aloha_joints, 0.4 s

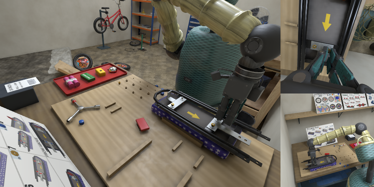R joints 136 -8 71 89 -41 -72 -8, 528 345 101, 0 0 -100, -100 1 0, 9. Torso joints 404. Camera 978 428 415, -55 -62 -56, -77 64 5
[2.378, -0.145, 1.245, 1.550, -0.713, -1.256, -0.147, 0.08, 0.404]

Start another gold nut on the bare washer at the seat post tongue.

[2.387, -0.150, 1.222, 1.555, -0.691, -1.240, -0.079, 0.06, 0.404]
